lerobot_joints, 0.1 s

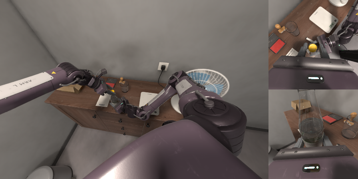R joints 57 48 -123 102 52 -35 -115, 533 -146 77, 91 24 -34, 25 -97 0, 55. L joints 99 6 -111 74 -39 29 -109, 518 -151 221, -10 -56 -82, -98 18 0, 42. Torso joints 788. Camera 120 -47 695, 52 -38 -76, -58 -81 0
{"right_j1.pos": 57.4, "right_j2.pos": 47.9, "right_j3.pos": -123.0, "right_j4.pos": 102.0, "right_j5.pos": 52.2, "right_j6.pos": -35.3, "right_j7.pos": -115.2, "right_grip.pos": 50, "left_j1.pos": 99.2, "left_j2.pos": 6.4, "left_j3.pos": -110.8, "left_j4.pos": 74.3, "left_j5.pos": -39.4, "left_j6.pos": 29.5, "left_j7.pos": -109.3, "left_grip.pos": 38, "t1.pos": 787.8}

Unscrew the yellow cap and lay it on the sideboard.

{"right_j1.pos": 57.4, "right_j2.pos": 47.9, "right_j3.pos": -123.0, "right_j4.pos": 102.0, "right_j5.pos": 52.2, "right_j6.pos": -35.3, "right_j7.pos": -115.2, "right_grip.pos": 47, "left_j1.pos": 100.5, "left_j2.pos": 2.1, "left_j3.pos": -114.6, "left_j4.pos": 67.6, "left_j5.pos": -39.1, "left_j6.pos": 40.0, "left_j7.pos": -118.4, "left_grip.pos": 38, "t1.pos": 787.8}
